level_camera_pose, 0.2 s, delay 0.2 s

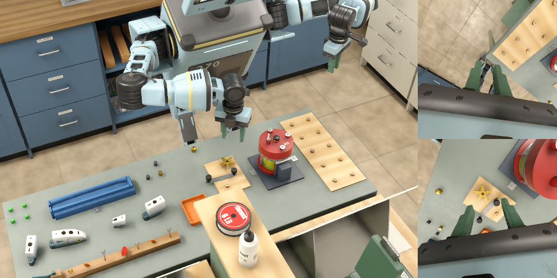R 56 1287 1288, 1 100 -1, 95 -1 -31, 51. L 421 1203 1546, 0 100 0, -63 0 -77, 23. Base. Camera 1424, -1 71 70, 100 2 0
R514822572501600499595499469051 L605801637500600500437500423023 B500500500

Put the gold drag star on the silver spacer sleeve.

R510841572501600500600499502051
